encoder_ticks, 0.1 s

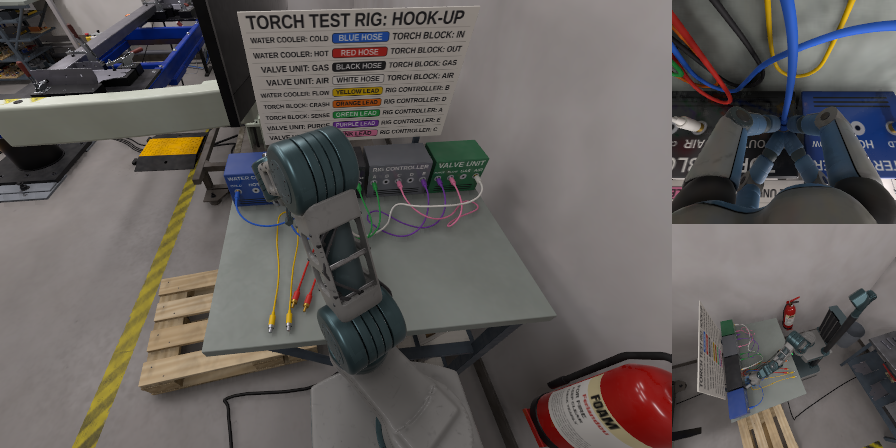R joints -36 10 23 114 18 2 -26, 703 231 87, 69 0 -72, 51 71 49, 8, tips 0 -19 155, 18 0 155, 0 9 151, -8 0 151. Torso joints 577. Base. Head -6 49. Camera 17 155 687, 66 -7 -75, -10 -100 0
1640,2160,2308,3347,2250,2071,1747,8,0,-19,155,18,0,155,0,9,151,-8,0,151,577,0,0,2048,1983,2601

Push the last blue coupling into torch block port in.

1645,2158,2321,3329,2250,2069,1744,0,0,7,139,-20,-1,124,0,-20,128,19,0,127,577,0,0,2048,1982,2601
